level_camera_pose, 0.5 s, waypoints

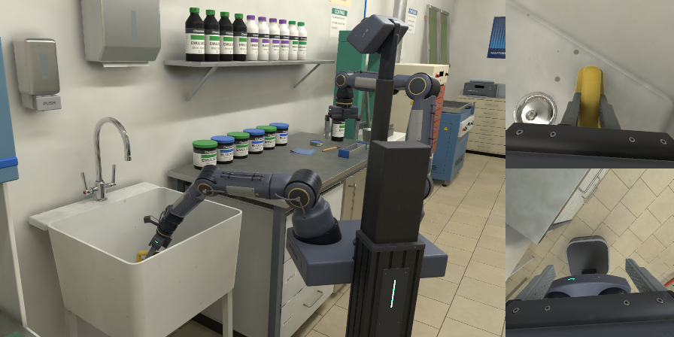R 372 335 1682, 0 100 0, 99 0 17, 110. L -412 860 1605, -49 87 6, 13 1 99, 25. Camera 1490, 1 28 96, 100 -3 0
R593584670500600500599500517110 L397715651451587506513501599025

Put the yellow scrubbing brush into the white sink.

L397719651451587506513501599000
